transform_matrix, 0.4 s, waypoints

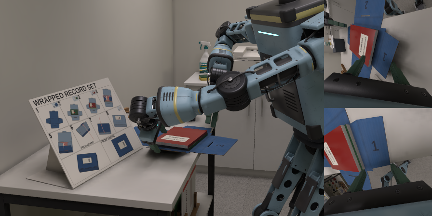R 262 -270 34, 27 37 -89, -52 -73 -46, 70. L 529 -15 57, -41 -57 -71, 42 58 -70, 70. Base. Camera 797 1501 564, -17 -95 -24, -98 18 -1
right matrix: 0.814 -0.516 0.266 0.262 -0.581 -0.725 0.370 -0.270 0.002 -0.456 -0.890 0.034; gripper: 0.070
left matrix: -0.813 0.415 -0.409 0.529 0.583 0.579 -0.570 -0.015 0.000 -0.701 -0.713 0.057; gripper: 0.070
base: 0.000 0.000 0.000

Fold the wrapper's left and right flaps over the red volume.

right matrix: 0.895 -0.400 0.197 0.253 -0.446 -0.797 0.408 -0.271 -0.006 -0.453 -0.892 0.033
left matrix: -0.813 0.415 -0.408 0.529 0.582 0.580 -0.570 -0.014 0.000 -0.701 -0.713 0.057
